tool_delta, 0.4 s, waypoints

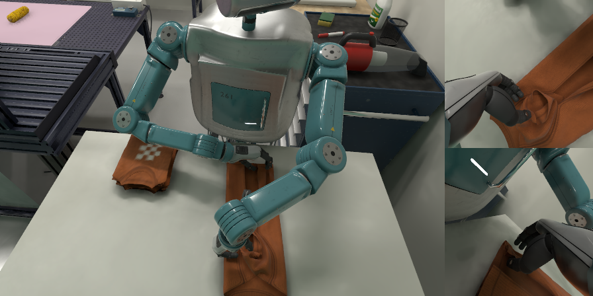R 141 720 520, 50 87 -1, 87 -50 -3, 33, tips 15 23 124, 21 71 125, 4 70 125. L 62 710 230, 58 81 -1, 81 -58 -2, 32, tips 15 -23 124, 21 -71 125, 4 -70 125. Base. Camera 751, 1 77 64, 100 -1 0

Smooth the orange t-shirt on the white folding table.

R500500498500500500499t500501500i500499500m500500500 L500502498500500500499t500500500i500501500m500500500
